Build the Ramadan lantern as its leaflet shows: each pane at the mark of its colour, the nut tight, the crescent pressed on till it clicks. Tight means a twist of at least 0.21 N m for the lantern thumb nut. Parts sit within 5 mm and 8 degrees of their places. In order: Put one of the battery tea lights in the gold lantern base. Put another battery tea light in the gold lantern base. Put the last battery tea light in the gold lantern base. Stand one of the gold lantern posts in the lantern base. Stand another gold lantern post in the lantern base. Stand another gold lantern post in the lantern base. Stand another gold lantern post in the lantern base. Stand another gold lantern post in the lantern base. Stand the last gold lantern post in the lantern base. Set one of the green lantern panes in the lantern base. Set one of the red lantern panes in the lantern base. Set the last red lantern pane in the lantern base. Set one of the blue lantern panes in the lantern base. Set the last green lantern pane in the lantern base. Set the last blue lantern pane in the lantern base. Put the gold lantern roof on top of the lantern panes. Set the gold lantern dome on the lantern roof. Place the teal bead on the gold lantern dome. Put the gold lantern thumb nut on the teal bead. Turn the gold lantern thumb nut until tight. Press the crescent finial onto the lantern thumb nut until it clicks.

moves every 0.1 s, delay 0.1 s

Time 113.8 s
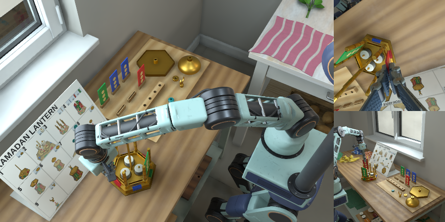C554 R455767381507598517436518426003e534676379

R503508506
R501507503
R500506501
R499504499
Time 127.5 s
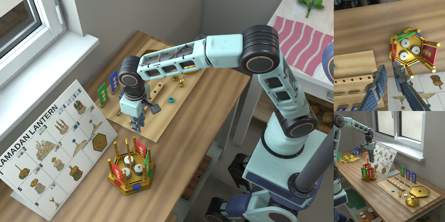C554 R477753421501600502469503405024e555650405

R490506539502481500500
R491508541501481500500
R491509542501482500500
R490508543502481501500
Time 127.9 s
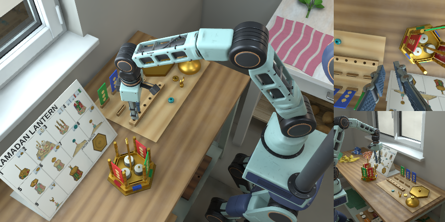C554 R473755438501600504496504400024e550654413

R490508542502481501500
R490508542501481501500
R490508543501481501500
R490508543502481501500
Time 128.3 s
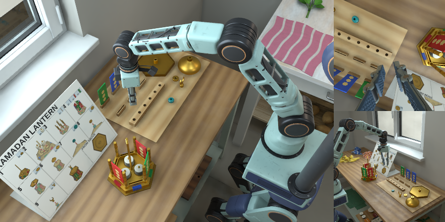C554 R469759456499600506525506403024e545659423

R490508541502481501500
R490509541502482501500
R490509541502482502500
R488508540501481502500
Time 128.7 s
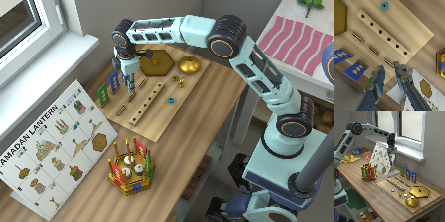C554 R464762474496600507551508414024e541666433

R486508538501481501500
R482509536501481501500
R477509533501481502500
R474509527501483502500
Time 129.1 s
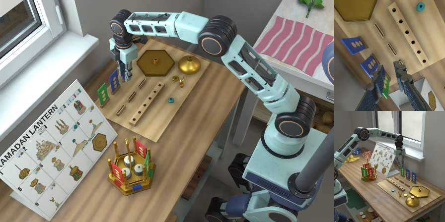C554 R457766490493600506573509432024e536679445

R473508521501485502500
R476507515501487502500
R482504511501491502500
R490502506501495501500
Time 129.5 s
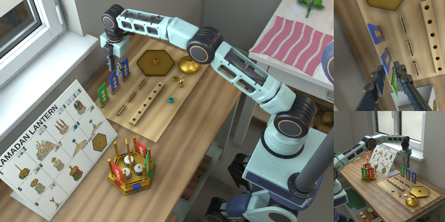C554 R447769499490599505586511450024e530697452

hold
R498500500
hold
hold
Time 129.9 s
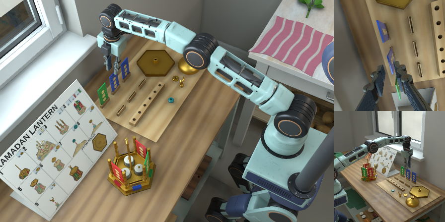C554 R445769499490599506587512452024e529699453

R500500500
R500505500
R500514500
R500520500500501500500
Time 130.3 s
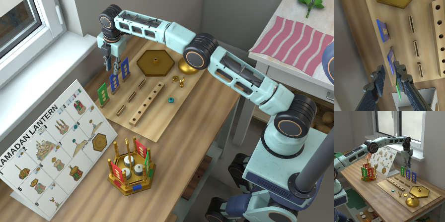C554 R445772499489599506587512452024e529699452

R500522500
R500516500
hold
R500501500
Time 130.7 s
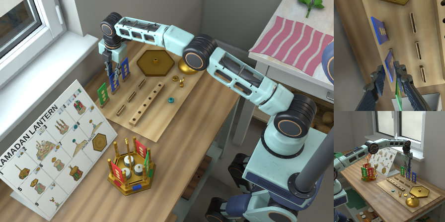C554 R445779500490599506586512451024e528700453

R500500500500500500483
hold
hold
hold
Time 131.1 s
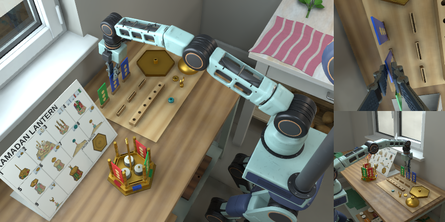C554 R445779499490599506587512451005e528701453

R499499500500500500497
hold
hold
R498499501
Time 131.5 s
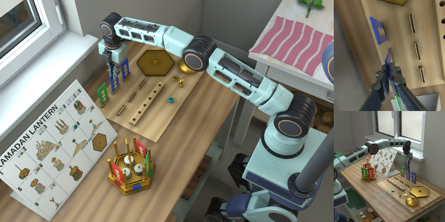C554 R446779499491599505587510451004e528702453

R497499502501501502500
hold
hold
R496488502
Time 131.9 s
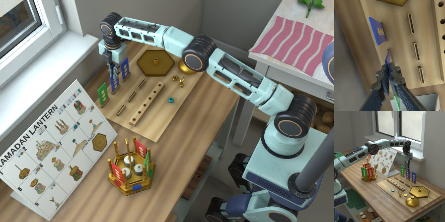C554 R446779499491600505587510451003e528702453

R497478502
R498472502
R500476500
R513484492500504500500
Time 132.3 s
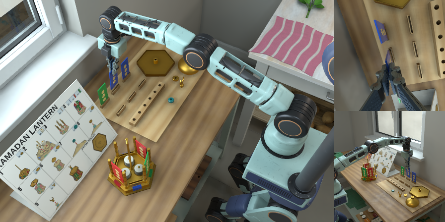C554 R446771499490599506586511451003e529700453

R526488483499507499500e517447484
R531490470497510498500e518447478
R529492458496513497500
R521495450495515495500
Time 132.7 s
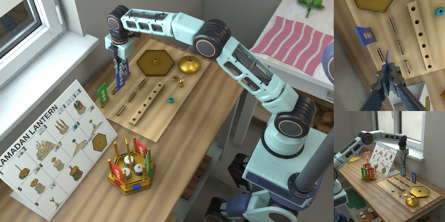C554 R457765487493600503579508439003e537676443

R514495445494516495500
R507495444493516495500
R505495443493516495500
R503496443493515496500
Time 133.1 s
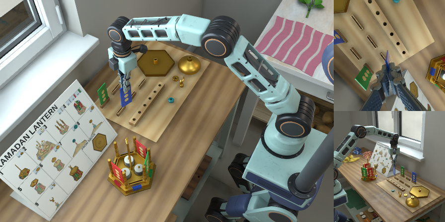C554 R462763464499600496562498421003e539667433

R502498443493515497500
R502499443493515497500
R502501444494514497500
R501503448495511498500
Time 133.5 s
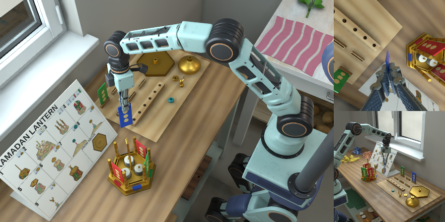C554 R463763439500599487543488410003e541663425

R500505455495509499500
R500505467496506499500
R500504479498504500500
R500502490499502500500
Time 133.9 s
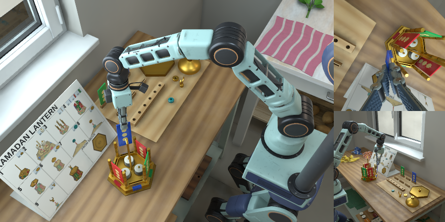C554 R463765424500598482533483407003e542661420

hold
R500500500
hold
R500501499
R501505496
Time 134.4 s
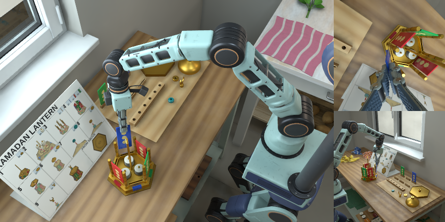C554 R463765423500598482533483407003e542661420

R502509491
R503510490
R502509493
R501508497
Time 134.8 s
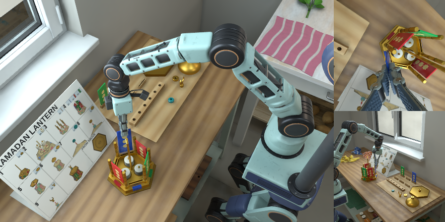C554 R464768420500598482533483407003e541661419

R500507499
R499504502
R499503503
R501503503501500500500
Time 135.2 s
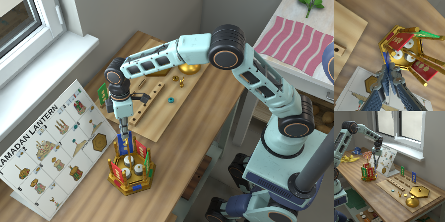C554 R464770420500598482533483407003e540662419

R503501501502500500500
R503502495507500500500
R501503490511500500500
R500506487512500500500e500498472
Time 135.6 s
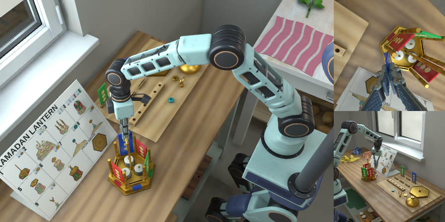C554 R464771419500599485533486407003e541661417

R500507489510500500500e498500474
R500508493506500500500e498502484
R500507497e497503495
R500505500
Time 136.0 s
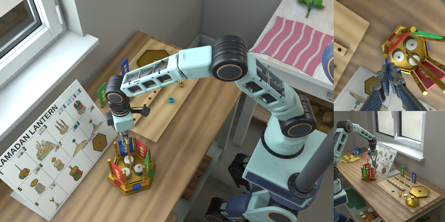C554 R464774415499600500533500405003e540661407

hold
hold
R500503500500500500512
hold
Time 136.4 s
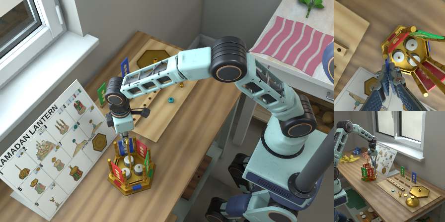C554 R464774415499600500533500405003e540662407

hold
hold
R500494499
R500486499
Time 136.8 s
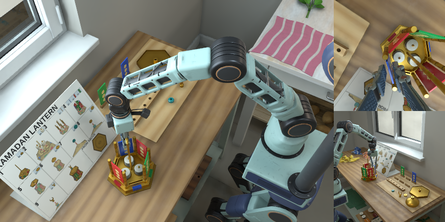C554 R464775415499600500533500405018e540661407

R499481502500499500500
R497482506500498500500
R493487515501495500506
R487493529502491500500
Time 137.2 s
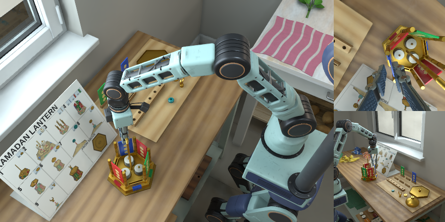C554 R463767418499600500536501407019e542660408

R482498542502487501500
R478499550502485501500
R477499552502484502500
R477500552502483502500
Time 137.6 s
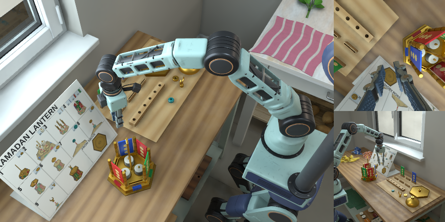C554 R454766438498600503555504417024e536667418

R478500551503484502500
R478500551503484502500
R478500550502484503500
R477500552502484503500
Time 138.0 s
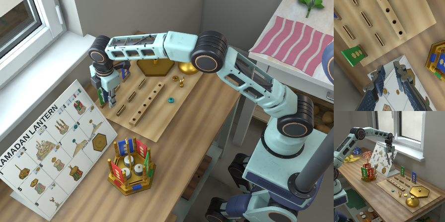C554 R444766460494600505574508433024e530678430

R478501549502485503500
R480504545502486503500
R484506535502489503500
R490509521501493502500
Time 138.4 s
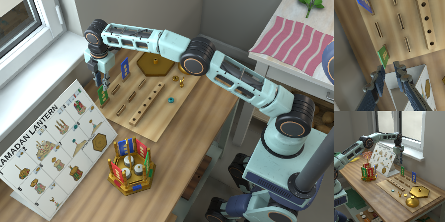C554 R437767477491599505585511448024e525692440

R495508510501497501500
hold
hold
R499499500
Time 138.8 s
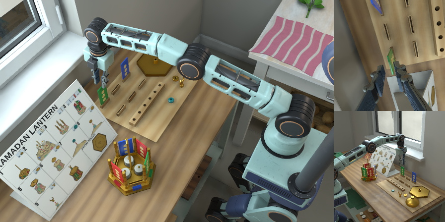C554 R435769481490599506587512452024e523701443

hold
hold
R500509500
R500519500
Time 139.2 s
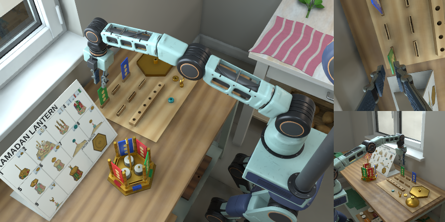C554 R435771481489599506587512452024e523702443

R500523501
R499519501500499500500
R500512500
hold
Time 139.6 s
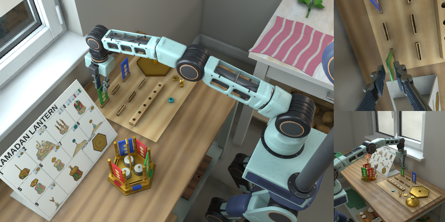C554 R435779481490599506587512453024e523704444

hold
R500500500500500500483
hold
R500500500
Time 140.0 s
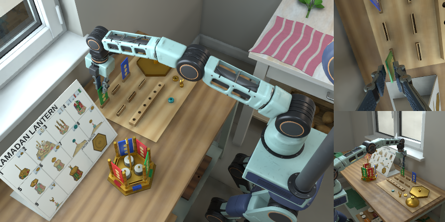C554 R435779481490599506587512453011e523703444

hold
R499499501500500501497
hold
hold
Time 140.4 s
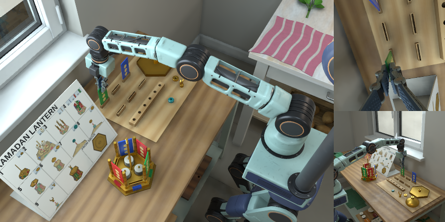C554 R435779481490599505587511453004e523703444

hold
R497499501501500501500
hold
hold
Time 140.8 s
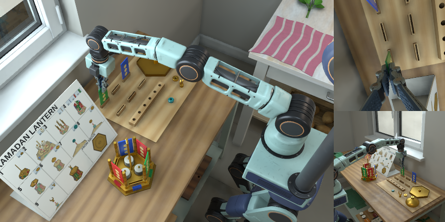C554 R436779481491599505587510452003e523704444

R496489502
R496479502
R497471502
R500471500
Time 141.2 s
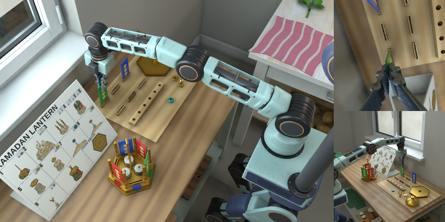C554 R435772481491599505587511452003e523703444

R510470494500499501500
R521467487499498499500
R527466479499497498500
R526470471498496497500
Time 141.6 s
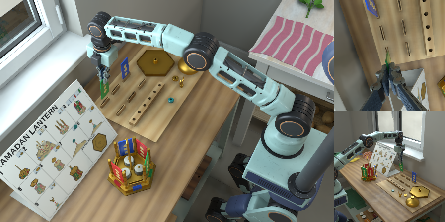C554 R443759476491599504589510455003e530683440

R520479460497495496500
R512491452497495495500
R504501447497495495500
R500506446497495495500e492499478
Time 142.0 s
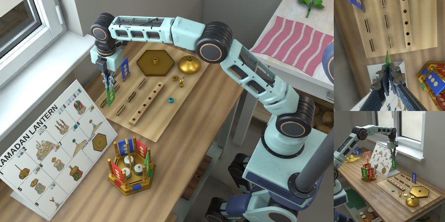C554 R449753457496600500592504461003e535672432

R498509447497495495500
R496510448497495495500
R496510448497494495500
R496510448497495495500
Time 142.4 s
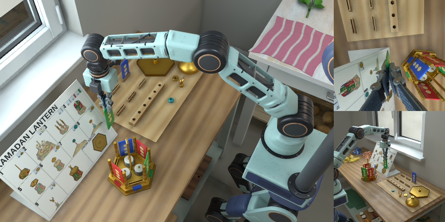C554 R447757434503600496595496469003e531674423

R497510447497495495500
R496510449497495495500
R496510455497494496500
R497511462497494496500
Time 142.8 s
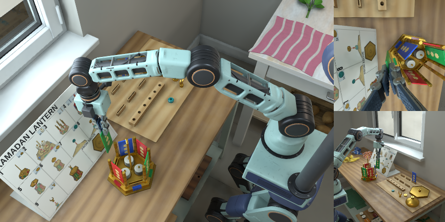C554 R446761415510599494596489475003e527679417

R499510477498495496500
R499509490498497497500
R500505498498498498500
hold
